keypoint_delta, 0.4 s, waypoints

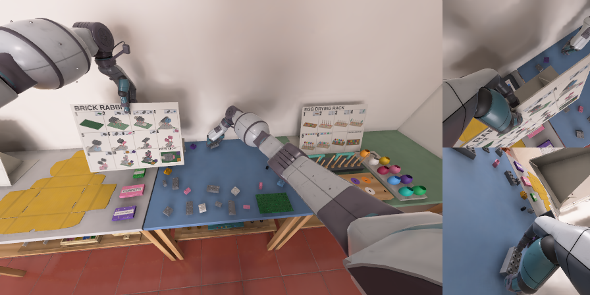R -50 678 755, -17 93 31, -87 1 -50, 36, tips 22 19 153, 22 96 155, 9 55 83. L -397 328 583, 5 80 -59, 7 -60 -80, 0, tips 21 -49 152, 30 -67 153, 5 -65 154. Base. Camera 711, 0 69 73, 100 0 0

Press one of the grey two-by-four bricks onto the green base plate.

R547480457477499494505498505t502530494i504470494m500501496 L501499500499497496499502503t501475489i500515494m502513493
